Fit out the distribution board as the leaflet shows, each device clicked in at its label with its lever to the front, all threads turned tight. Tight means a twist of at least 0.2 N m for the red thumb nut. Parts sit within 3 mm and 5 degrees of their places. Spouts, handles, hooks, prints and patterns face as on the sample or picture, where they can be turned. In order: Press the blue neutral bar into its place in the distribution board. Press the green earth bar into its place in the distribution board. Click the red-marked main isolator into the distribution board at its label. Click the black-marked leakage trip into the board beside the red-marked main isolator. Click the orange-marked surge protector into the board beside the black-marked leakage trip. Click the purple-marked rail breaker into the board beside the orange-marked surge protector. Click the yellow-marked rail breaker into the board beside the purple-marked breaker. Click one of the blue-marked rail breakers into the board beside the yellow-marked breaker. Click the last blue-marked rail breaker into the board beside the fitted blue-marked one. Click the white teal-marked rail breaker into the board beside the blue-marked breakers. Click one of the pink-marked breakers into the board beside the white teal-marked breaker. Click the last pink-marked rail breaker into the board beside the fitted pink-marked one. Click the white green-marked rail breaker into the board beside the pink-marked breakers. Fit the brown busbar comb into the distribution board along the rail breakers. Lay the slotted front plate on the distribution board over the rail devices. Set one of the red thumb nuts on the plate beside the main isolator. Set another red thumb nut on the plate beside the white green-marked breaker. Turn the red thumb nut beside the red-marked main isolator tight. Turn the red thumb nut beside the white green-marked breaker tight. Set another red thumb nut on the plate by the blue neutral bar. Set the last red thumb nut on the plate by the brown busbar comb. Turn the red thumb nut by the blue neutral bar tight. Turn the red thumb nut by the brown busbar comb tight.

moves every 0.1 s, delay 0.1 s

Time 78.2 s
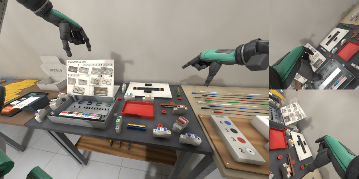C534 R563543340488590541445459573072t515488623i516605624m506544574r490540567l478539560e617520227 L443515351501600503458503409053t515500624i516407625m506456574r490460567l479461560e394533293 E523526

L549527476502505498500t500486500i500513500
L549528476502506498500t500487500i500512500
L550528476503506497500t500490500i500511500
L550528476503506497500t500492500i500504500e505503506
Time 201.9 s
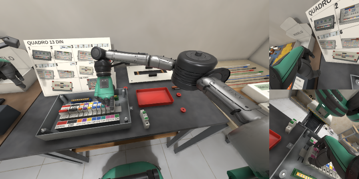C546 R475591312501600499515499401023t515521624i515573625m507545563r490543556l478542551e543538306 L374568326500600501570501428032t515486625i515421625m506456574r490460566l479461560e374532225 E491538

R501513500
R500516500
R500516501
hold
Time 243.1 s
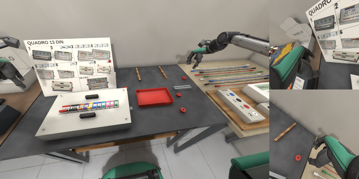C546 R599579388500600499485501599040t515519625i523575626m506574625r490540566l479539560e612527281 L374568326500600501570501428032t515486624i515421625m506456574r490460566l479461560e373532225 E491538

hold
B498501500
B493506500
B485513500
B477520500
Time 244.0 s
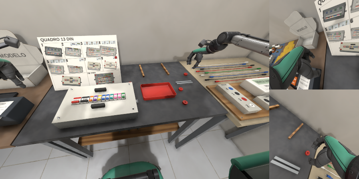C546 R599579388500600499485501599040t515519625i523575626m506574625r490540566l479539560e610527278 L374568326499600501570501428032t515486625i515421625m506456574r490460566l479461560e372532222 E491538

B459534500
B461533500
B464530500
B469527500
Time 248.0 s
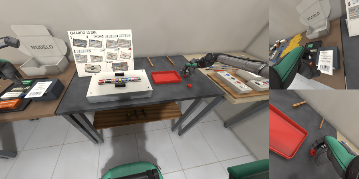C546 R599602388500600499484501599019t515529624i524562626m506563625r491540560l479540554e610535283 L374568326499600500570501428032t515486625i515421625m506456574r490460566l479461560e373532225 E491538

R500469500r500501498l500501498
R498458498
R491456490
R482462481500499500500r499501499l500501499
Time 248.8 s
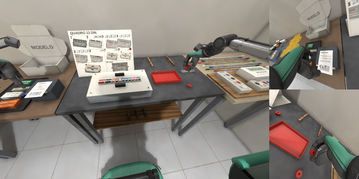C546 R587580376500600500481500598018t515529624i524562626m506563625r490541557l478542551e618528272 L374568326499600500570501428032t515486625i515421625m506456574r490460566l479461560e373532225 E491538

R444500471499496500500
R441500476500497500500
R439501480499497501500
R439500482499496501500
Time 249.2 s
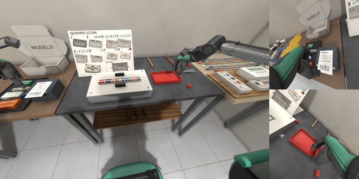C546 R560579362500600500476500597018t515529624i524562626m506563625r490543556l478542551e618527272 L374568326499600500570501428032t515486625i515421625m506456574r490460566l479461560e373532225 E491538

R439500483499496500500e482489525
R439499483500497500500e478488526
R439499483500497500500e476487527
R439499483500497501500e471488528
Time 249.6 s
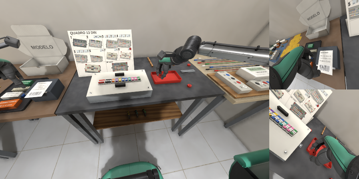C546 R537579355500600499472501596018t515529624i524562626m506563625r490543556l478542551e612523280 L374568326499600500570501428032t515486625i515421625m506456574r490460566l479461560e373532225 E491538

R439499483500497501500
R440499484500497500500
R440500484500496500500
R439500483500496501500e457492524
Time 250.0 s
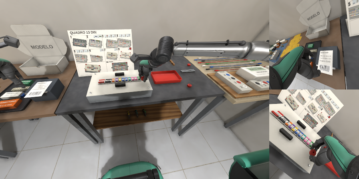C546 R511579348500600499468501595018t515529624i524562626m506563625r490543556l478542551e598519292 L374568326499600500570501428032t515486624i515421625m506456574r490460566l479461560e373532225 E491538

R439499482500497501500e454491521
R440498483501497500500e449495519
R440500483500497500500t504519494i497488496m500492497e447499516
R440500483500497501500e448497511
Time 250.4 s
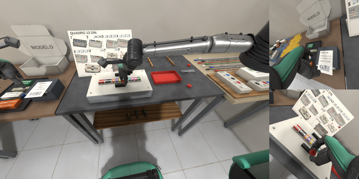C546 R481579339500600499462501593018t515529624i524562626m506563625r490543556l478542551e572516303 L374568326499600500570501428032t515486625i515421625m506456574r490460566l479461560e373532225 E491538

R439499483501497501500
R440499483501497500500
R444499484500497500500
R452501486500497501500e456502496
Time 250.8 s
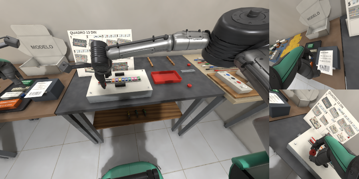C546 R458579333500600499459500591019t516529624i523563626m506563625r490543556l478542551e554516305 L374568326499600500570501428032t515486625i515421625m506456574r490460566l479461560e374532225 E491538

R467505491e470503496
R483508495501499501500
R494507498
R499502500
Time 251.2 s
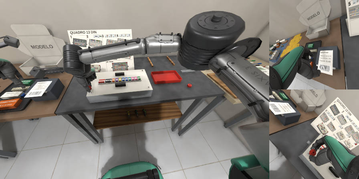C546 R443581328500600499456500590019t516529624i523563626m506563625r490543556l478542551e540518304 L374568326499600500570501428032t515486625i515421625m506456574r490460566l479461560e374532225 E491538

hold
hold
hold
R502505500500500499500t501519494
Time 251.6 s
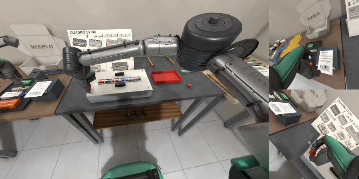C546 R443582328499600500456500590019t516529624i523563626m506563625r490543556l478542551e539518304 L374568326499600500570501428032t515486624i515421625m506456574r490460566l479461560e374532225 E491538

R504510501
R503511501
R501509500
R500505499
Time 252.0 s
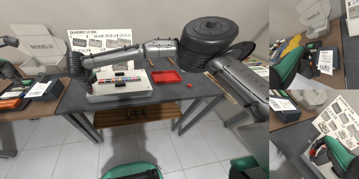C546 R444585329500600500456500590019t515529624i523562626m506563625r490543556l478542551e540520304 L374568326499600500570501428032t515486625i515421625m506456574r490460566l479461560e373532225 E491538

hold
hold
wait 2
Rt502510498i499494499m500496499
Rt500499500i500499500m500499500
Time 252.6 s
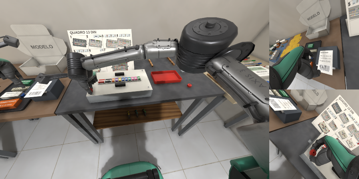C546 R444586329500600500456500590019t515529624i523562626m506563625r490543556l478542551e540520304 L374568326499600500570501428032t515486625i515421625m506456574r490460566l479461560e373532225 E491538

Ri500501500m500501500
Rt500499500i500502500m500502500
Rt500499500i500502500m500502500
Rt500498500i500503500m500503500
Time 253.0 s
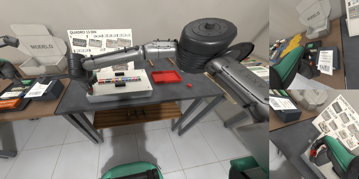C546 R444586328500600500456500590023t514526625i523564626m506565626r490543556l478542551e540520304 L374568326499600500570501428032t515486624i515421625m506456574r490460566l479461560e374532225 E491538

Rt500492500i500510500m500509500r500499504l501498502
Rt501493500i500509499l500499503
Rt501496500i500506499m500505500r500498507l501498506
Rr500500504l500499504
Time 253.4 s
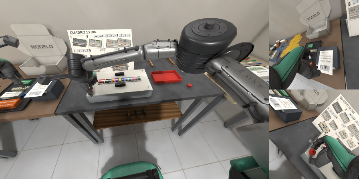C546 R444586328500600500456500590038t515520625i523573626m506573626r490542559l478541553e540520304 L374568326499600500570501428032t515486625i515421625m506456574r490460566l479461560e373532225 E491538

Rr500501503
Rr500500502l500500502
R500499500
Rl500500502
R500499500r500499501
Rr500499501
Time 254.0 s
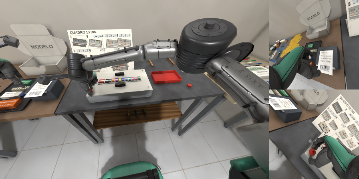C546 R444586328500600500456500590038t515520624i524573625m506573626r490541564l478540558e540520304 L374568326499600500570501428032t515486625i515421625m506456574r490460566l479461560e373532225 E491538

R502494500t500499500i500501500m500501500r500499501
R505484501500499500500r500500501l501499501
R516481503500498500500e518489501
R533486507499496500500e535490503
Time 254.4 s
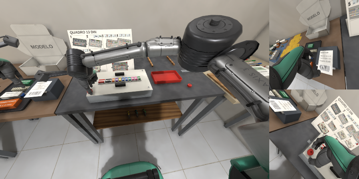C546 R445582329500600500455500589040t515520624i524574625m506574626r490540566l479539559e541519304 L374568326499600500570501428032t515486625i515421625m506456574r490460566l479461560e374532225 E491538

R547493509499493500500e550494503
R557499512500492500500e560499500
R561499513500491500500e564499494
R562500512499491499500
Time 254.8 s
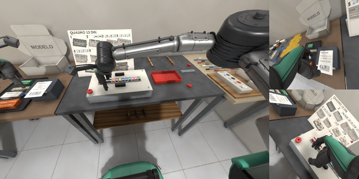C546 R466580333500600500447500585040t515519624i524574625m506574626r490540566l479539560e561517305 L374568326499600500570501428032t515486624i515421625m506456574r490460566l479461560e373532225 E491538

R562501512499491499500
R562500513500491500500
R562500513500492500500e555507474
R562500512499492499500e549505471
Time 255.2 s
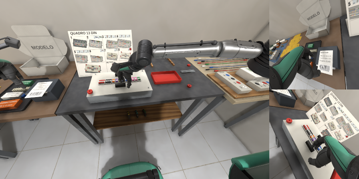C546 R493580339500600500436500576040t515519624i524574625m506574626r490540566l479539560e588520298 L374569326500600500570501428032t515486625i515421625m506456574r490460566l479461560e374532225 E491538

R561500512499491499500
R561500513500491500500
R561499513500491500500
R562500513500491499500
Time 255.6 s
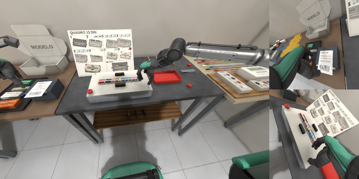C546 R519580344500600500426500568040t515519624i524574625m506574626r490540566l479539560e607524285 L374568326500600500570501428032t515486624i515421625m506456574r490460566l479461560e373532225 E491538

R562501512500491499500e522508473
R562500512500491499500
R561499513500491500500
R561501513499491500500
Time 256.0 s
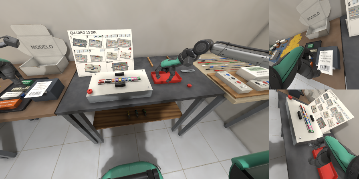C546 R546580350500600500418500558040t515519624i524574625m506574626r490540566l479539560e618528273 L374568326499600500570501428032t515486625i515421625m506456574r490460566l479461560e373532225 E491538

R561501513500491499500
R561500512500491499500
R561500512500491499500
R562500513500491499500e497498506
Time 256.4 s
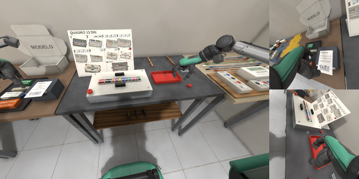C546 R572580356500600499412500547040t515519624i524574625m506574626r490540566l479539560e621531268 L374568326499600500570501428032t515486625i515421625m506456574r490460566l479461560e373532225 E491538

R556506512500492499500e494498510
R546517510500493499500e493502511
R531526506500495499500e493504512
R515526503e496506507
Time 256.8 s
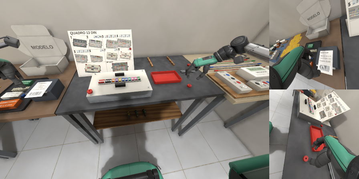C546 R594585360500600499407500537040t515519624i524574625m506574626r490540566l479539560e619531271 L374568326499600500570501428032t515486625i515421625m506456574r490460566l479461560e373531225 E491538

R505517501
R501509499
hold
hold
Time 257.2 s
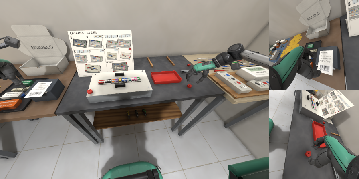C546 R596592361501600499407501536040t515519624i524574625m506574626r490540566l479539560e618533273 L374568326499600500570501428032t515486624i515421625m506456574r490460566l479461560e373532225 E491538

hold
hold
R499507501
R498514501500499501500
R498519501
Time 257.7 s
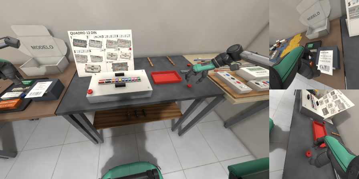C546 R596594361501600500406501535040t515519624i524574625m506574626r490540566l479539560e617533274 L374568326499600500570501428032t515486625i515421625m506456574r490460566l479461560e373532225 E491538

R499520501500500501500
R500518500
R500514500t500503500i500497500m500497500
R500508500t500509500i500492500m500491500
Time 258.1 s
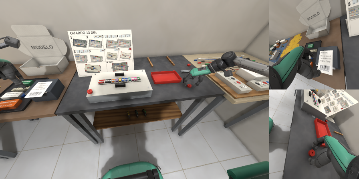C546 R596602361499600499406500535040t515519624i524574625m506574626r490540566l479539560e616536275 L374568326499600500570501428032t515486625i515421625m506456574r490460566l479461560e373532225 E491538

Rt500512500i500488500m500487500
Rt500512500i500488500m500488500
Rt500505499i500498500m500497499
Rt501511496i499497498m500497497r500500498l500500498
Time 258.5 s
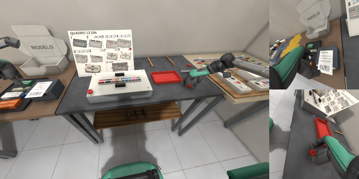C546 R596603362499600500406499535021t515528625i524564626m506563626r490540566l479539560e616537276 L374568326499600500570501428032t515486625i515421625m506456574r490460566l479461560e374532225 E491538

Rt502518494i499494497m499494496r500500497l501500497
Ri499492497m499492496
Rt501517495i499491498m499491497r500500497l501500497
Rt501516495r500500497
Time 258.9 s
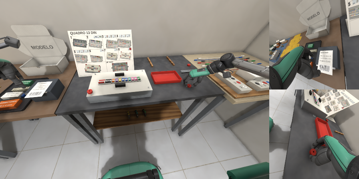C546 R596603361499600499406500535019t516530624i524565625m506564625r490540563l480539557e616537276 L374568326499600500570501428032t515486625i515421625m506456574r490460566l479461560e373532225 E491538

Rm500492497l500500497
Rr500500497
hold
Rr500501497l500501498
Lt500503500i501496501m500500504
Lt500510501i503487501m499495522
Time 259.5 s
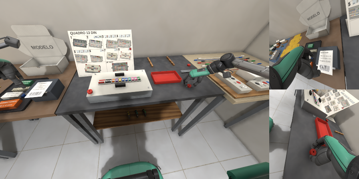C546 R596603361499600499406499535019t516530624i524565625m506563625r491541558l479539553e616537276 L374568326499600500570501428032t515486625i515421625m506456574r490460566l479461560e373532225 E491538

Rt500516495r499501498l500501499 Lt500519500i505481500m498475542
Lt500522499i506478498m499451544
Lt500517498i506485498m500449529
Ri498491497r500502499l500501499 Lm502463508
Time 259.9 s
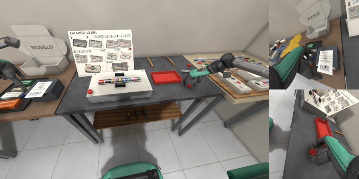C546 R596603361499600499406499535019t515530624i524565625m506564625r490542557l479540552e616537276 L374568326499600500570501428070t515503625i520402626m504435616r490460566l479461560e373532225 E491538

Lm502479500
hold
R500499500 L502500500t500498501i500505501m500505501
R500492500 L510501500500496500500t500492501i500511501m500513500
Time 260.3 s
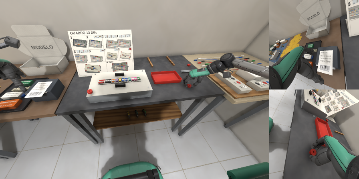C546 R596603361499600499406499535019t515530624i523564625m506563625r490543556l478541551e616537276 L374568326499600500570501428096t515512623i523394624m506395625r490460566l479461560e373532225 E491538

R499483500 L520502501500492500500t500487501i500514501m500513500
R499469499 L535503502500487500500t500487501i500512500m500511500
R497459497500497500500 L548504502500483500500t500490501i500511500m500512501
R488461489500486500500 L555505502500480500500i500511500m500512500
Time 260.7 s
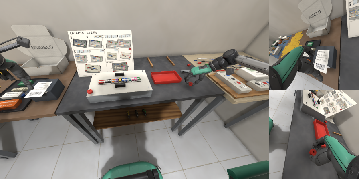C546 R595596361499600500406500535019t515530624i523564625m506563625r490543556l478541551e617535274 L383569326500600501577501436077t515501625i523409626m506409625r490460566l479461560e374532230 E491538

R476470480499473500500e497489505 L557505503500478500500t500498498i500512500m500512500e516497548
R463484472499459500500e493492510 L559506504499478500500t500493499i500510500m500505500e522498553
R454494468499450500500e489496516 L559506504499478500500t500491500i500505500m500505500e527493552
R448500470499446500500e482498523 L559507503499478499500t500489500i500503500m500503500e532484550
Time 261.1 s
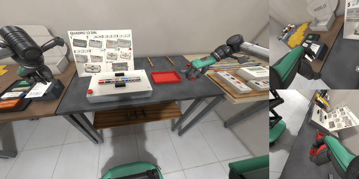C546 R586583354500600500400500499019t515530624i523564625m506563625r490543556l478541551e616531275 L407571328499600501593501463056t515494625i523423626m506423625r490460566l479461560e380531249 E491538

R445500477499445501500e474497531 L557504503500478500500t500499500m500501500e538476546
R441500485499445501500e463496538 L555504502500479500500t500496499i500504499m500504499r500500499l500500499e541476542
R438500493499445501500e453496542 L550504502500481500500t500499500i500501500m500501500r499500500l501500500e543478534
R437500497499445500500e444497541 L538504502500485500500t500495500e534485525
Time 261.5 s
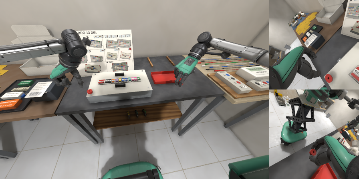C546 R563583343500600500431500427019t515530624i523564625m506563625r490543556l478541551e606530287 L432574329499600501600501495046t515487625i523426625m506425625r490460566l479461559e396523269 E491538

R437500499500446500500e439497536 L525502501500490499500t500497500i501500500m500501500r500500501e522491516
R438499499500448500500e436491529 L512501500500495499500t500490499i500504499m500504499r500500499l500500499e510496507
R442498499500452500500e437486521 Lt500498500i501500500m500500499r501500500l499500500
R456498499500462500500e450487512 Li500498500m500498500l500500501
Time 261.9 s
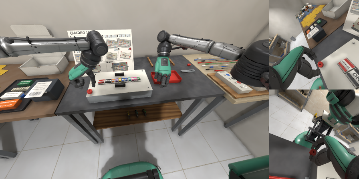C546 R536583342500600499505499400019t515530624i523564625m506563625r490543556l478541551e580527302 L444575329499600501599501511039t515481624i524428625m506428625r490460566l479461559e407518277 E491538

R471499499500475500500e467490505 Lr500500501l500500501
R486500500500487501500e484494501 Lt500501500
hold
hold
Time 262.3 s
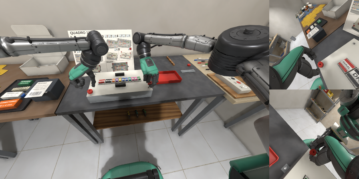C546 R523582342500600499544499410019t515530624i523564625m506563625r490543556l478541551e565523306 L444575330500600501599500511040t515481624i524426625m506426625r490460566l479461560e407518277 E491538

hold
hold
hold
hold
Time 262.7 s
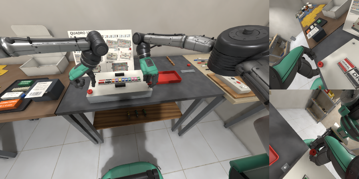C546 R523583342500600499545499411019t515530624i523564625m506563625r490543556l478541551e565523306 L444575330500600501599500511040t515481624i524426625m506426625r490460566l478461560e407518277 E491538

L500499499
Rt500516495m500493498
hold
hold
R498505499502500499500 L499507501e502498501
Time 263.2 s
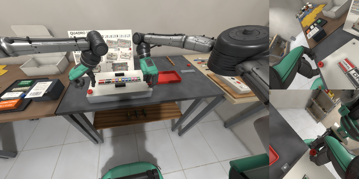C546 R523583342500600499545499411019t514530624i523564625m506564625r490543556l478541551e565523306 L444575330500600501599500511040t515481624i524426625m506426625r490460566l478461560e407518277 E491538

R497509498502501498500 L499514501500501499500e502495500
R498510498 L499517501e504494501
R499508499501500500500 L499517501e505495502
L499517500e504498502
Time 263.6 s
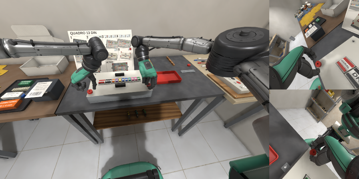C546 R522586342501600501544500410019t514530624i523564625m506564625r490543556l478541551e564524306 L443581330500600501600500510040t515481624i524426625m506426625r490460566l478461560e408516277 E491538

R501501500 L500514500t500497500i500502500m500502500e504498502
L500507500t500491500i500507500m500508500
Lt500488500i500511500m500511500
Lt500489500i500511500m500511500
